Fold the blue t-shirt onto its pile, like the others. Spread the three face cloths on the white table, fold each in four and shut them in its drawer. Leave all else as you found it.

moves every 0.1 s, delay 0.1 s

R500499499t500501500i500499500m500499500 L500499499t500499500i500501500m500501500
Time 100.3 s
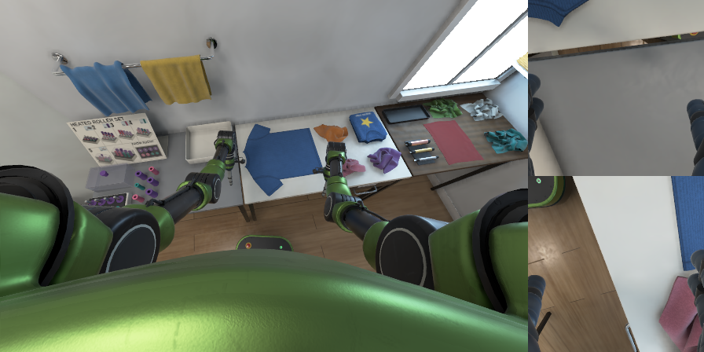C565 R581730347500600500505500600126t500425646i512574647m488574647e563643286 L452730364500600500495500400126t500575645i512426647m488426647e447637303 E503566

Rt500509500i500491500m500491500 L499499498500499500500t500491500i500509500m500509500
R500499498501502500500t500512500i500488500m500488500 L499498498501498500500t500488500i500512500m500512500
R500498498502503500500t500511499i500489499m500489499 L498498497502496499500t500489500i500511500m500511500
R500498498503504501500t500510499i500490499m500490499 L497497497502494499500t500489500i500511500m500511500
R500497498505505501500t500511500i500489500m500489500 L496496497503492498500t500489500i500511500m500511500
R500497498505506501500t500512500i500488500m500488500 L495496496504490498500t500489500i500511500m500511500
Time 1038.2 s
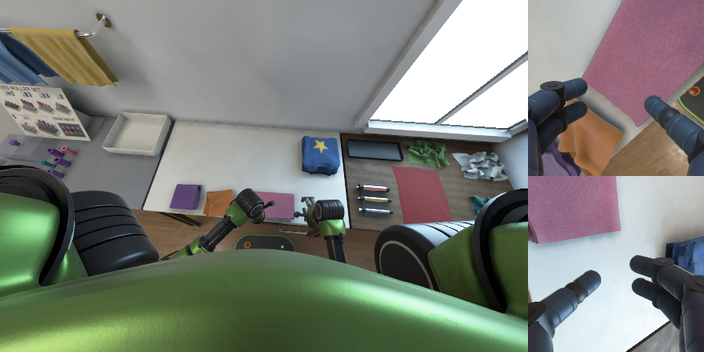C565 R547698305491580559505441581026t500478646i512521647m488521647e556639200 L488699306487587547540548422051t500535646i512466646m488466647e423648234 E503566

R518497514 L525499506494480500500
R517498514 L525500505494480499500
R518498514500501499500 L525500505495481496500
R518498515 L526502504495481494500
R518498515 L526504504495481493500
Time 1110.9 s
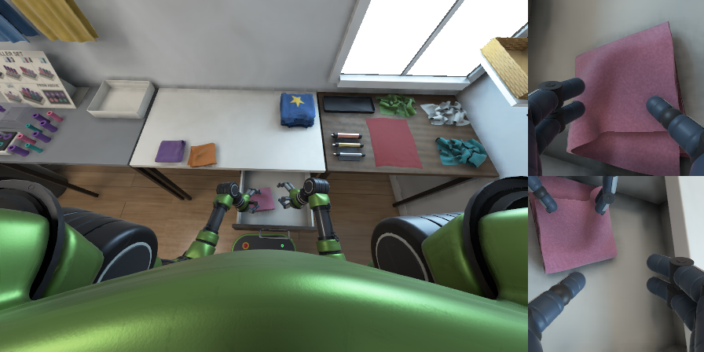C565 R519708323448572546502447585055t500463645i512536647m488535647e555649227 L489729321554576537497545411055t500537645i512464647m488464647e440651237 E500566

hold
hold
L500500499
L501502499
L501504499
L502505499
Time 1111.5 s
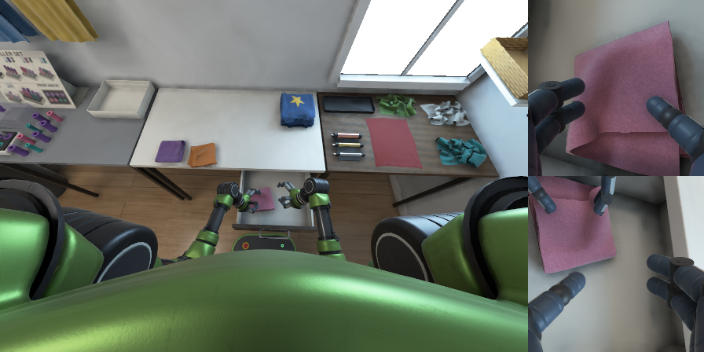C565 R519708323448572546502447585055t500463645i512536647m488535647e555649227 L489729321554576537497545411055t500537645i512464647m488464647e440651237 E500566

L501504499
L500504499
L499503499
L498502499
L497500500
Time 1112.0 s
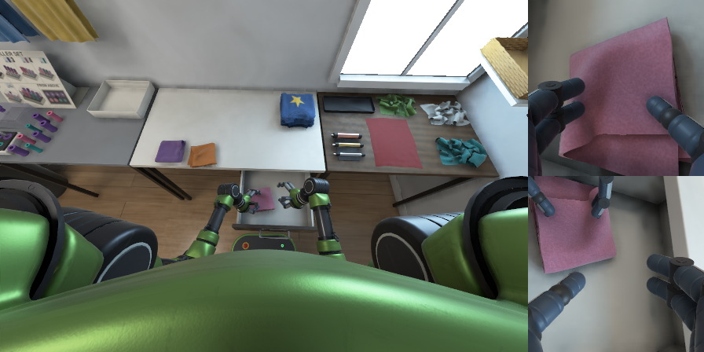C565 R519708323448572546502447585055t500463645i512536647m488535647e555649227 L489731321554576537497545411055t500537645i512464647m488464647e440651238 E500566

L496500499
L495500499
L495500499
L496499499
L497499499
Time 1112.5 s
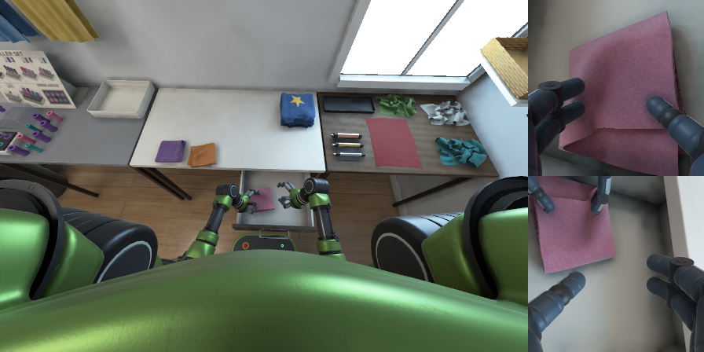C565 R519708323448572546502447585055t500463645i512536647m488535647e555649227 L487731321554575537497545411055t500537645i512464647m488464647e440651237 E500566

L498500499
hold
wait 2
L499499500
hold
L497500500
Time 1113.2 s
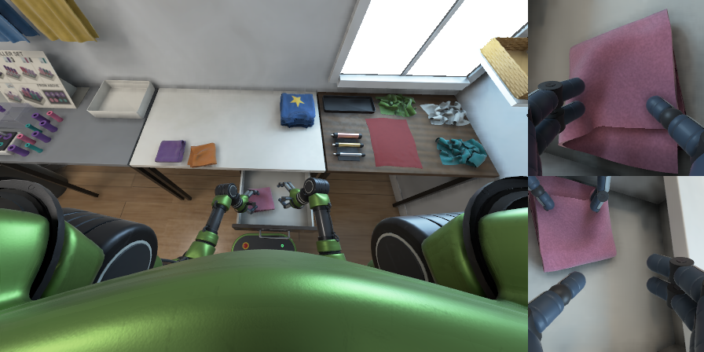C565 R519708323448572546502447585055t500463645i512536647m488535647e555649227 L486731321554576537497545411055t500537645i512464647m488464647e440651237 E500566

L497500499
L496500499
L496500499
L495500499
L495500499
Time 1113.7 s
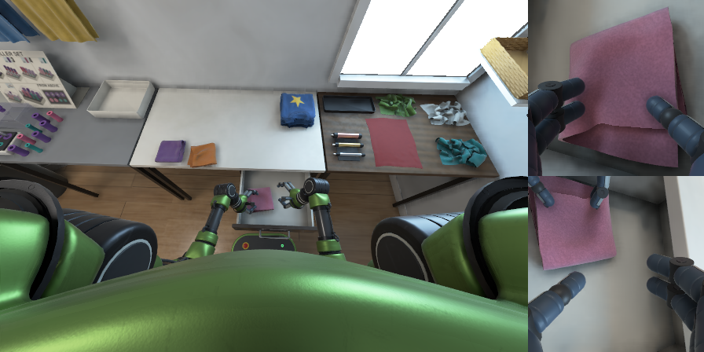C565 R519708323448572546502447585055t500463645i512536647m488535647e555649227 L485731321554575537497545411055t500537645i512464647m488464647e440651237 E500566

L496499499
L496499499
hold
L497500500
hold
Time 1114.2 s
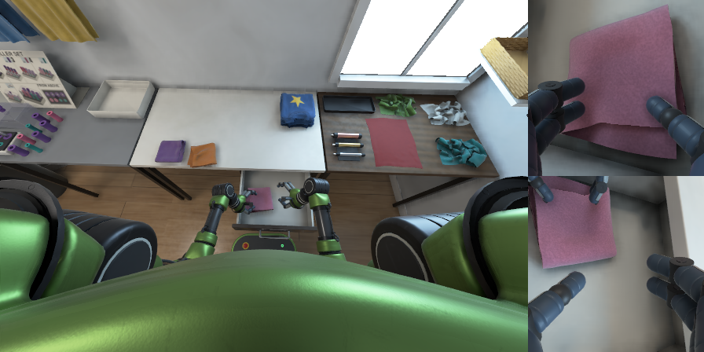C565 R519708323448572546502447585055t500463645i512536647m488535647e555649227 L483731321554576537497545411055t500537645i512464647m488464647e441651236 E500566

hold
hold
R500498500t500499500i500501500m500502500 L501497499t500502500i500499500m500499500
R500496501 L501494499
R499494502501500500500 L501490499
R498492503502500500500t500499500i500501500 L502487499m500499500
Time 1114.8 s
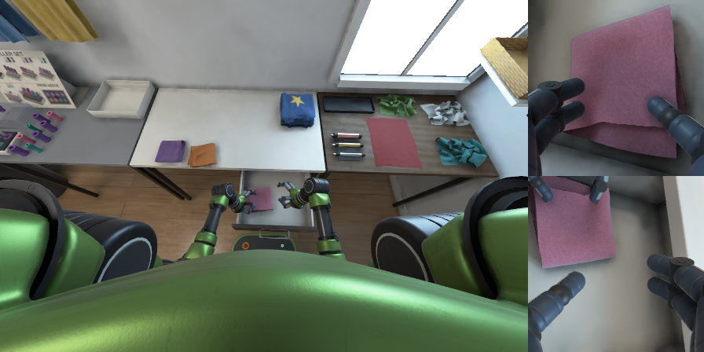C565 R519707323448572546502447585056t500463645i512536647m488536647e555649227 L483731321554576537497545411056t500538645i512464647m488464647e441651236 E500566

R498490504503500500500 L502483499
R497488506503500500500 L503479500501500500500
R496487509503500500500 L503475503503500500500
R496487511503500500500 L503473506504500500500
R496487512503500500500 L503471509505500500500
